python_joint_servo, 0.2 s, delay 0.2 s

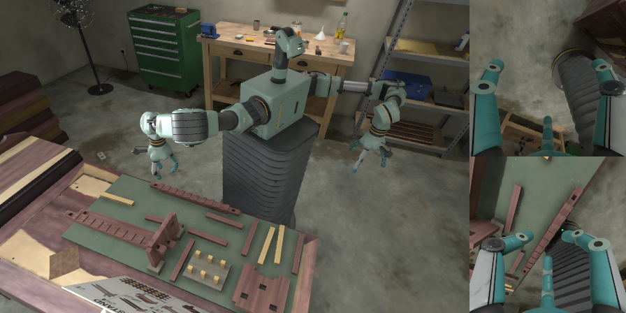R joints 146 56 56 129 -82 -73 74, -115 -522 202, 0 -1 -100, -42 91 -1, 52, tips 0 -35 147, 29 17 146, -29 17 146. L joints 95 33 -85 114 -123 118 -48, 436 121 229, 0 0 -100, 0 -100 0, 142, tips 0 82 147, 71 -41 147, -71 -41 147. Torso joints 333. Base. Camera 615 -856 969, -52 53 -67, 70 71 3
right.servo_j([2.540, 0.986, 0.974, 2.244, -1.434, -1.271, 1.297])
right.gripper.move(0.052)
right.move_thumb(0.000, -0.035, 0.147)
right.move_index(0.029, 0.017, 0.146)
right.move_middle(-0.029, 0.017, 0.146)
left.servo_j([1.651, 0.576, -1.478, 1.986, -2.145, 2.054, -0.843])
left.gripper.move(0.142)
left.move_thumb(0.000, 0.082, 0.147)
left.move_index(0.071, -0.041, 0.147)
left.move_middle(-0.071, -0.041, 0.147)
torso.move(0.333)
base.move(0.000, 0.000, 0.000)

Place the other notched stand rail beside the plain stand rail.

right.servo_j([2.549, 1.011, 0.919, 2.318, -1.414, -1.287, 1.192])
right.move_index(0.030, 0.017, 0.146)
right.move_middle(-0.030, 0.017, 0.146)
